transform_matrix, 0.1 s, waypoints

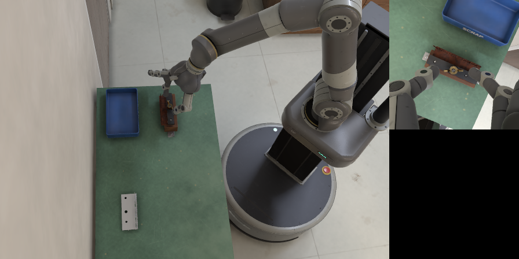R 381 -416 938, 38 -15 -91, -36 -93 1, 54, tips 0 -40 176, 30 123 158, 0 38 178, -30 123 158. Base. Camera 962 74 2207, -39 -25 -89, -67 74 8
matrix: 0.855 -0.357 0.375 0.381 -0.322 -0.934 -0.155 -0.416 0.406 0.012 -0.914 0.938; gripper: 0.054; thumb: 0.000 -0.040 0.176; index: 0.030 0.123 0.158; middle: 0.000 0.038 0.178; ring: -0.030 0.123 0.158
base: 0.000 0.000 0.000

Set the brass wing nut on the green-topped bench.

matrix: 0.848 -0.378 0.372 0.382 -0.344 -0.926 -0.156 -0.416 0.404 0.004 -0.915 0.932; gripper: 0.055; thumb: 0.000 -0.039 0.176; index: 0.030 0.125 0.156; ring: -0.030 0.125 0.156
base: 0.000 0.000 0.001
